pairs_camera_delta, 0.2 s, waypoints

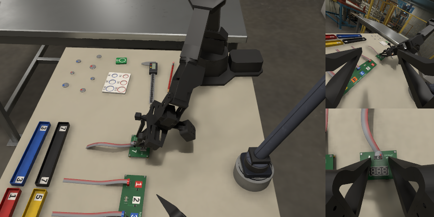R -68 92 879, -52 56 65, 8 -73 68, 32. L -31 189 548, -41 -57 71, 82 -58 1, 66. Camera 731, -1 -69 -72

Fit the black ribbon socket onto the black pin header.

R: position x=+20 y=-41 z=-46 rotation rx=-0.8 ry=-0.9 rz=+0.1 grip=-1 | L: position x=+0 y=+0 z=+0 rotation rx=+0.3 ry=+0.0 rz=+0.1
